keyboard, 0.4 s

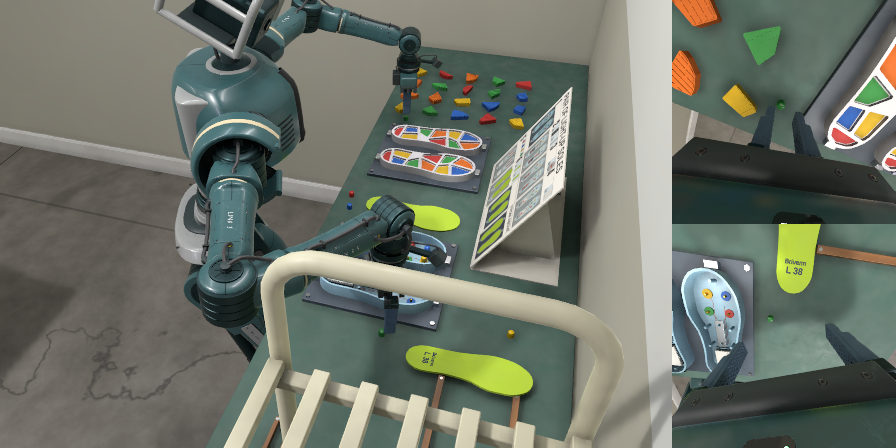R 74 878 799, -1 100 0, 4 0 -100, 110. L 190 960 1667, 0 100 -1, -5 -1 -100, 26. Base. Camera 1850, -2 65 76, 100 2 0

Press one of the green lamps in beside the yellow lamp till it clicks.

L> a1 f2 w2
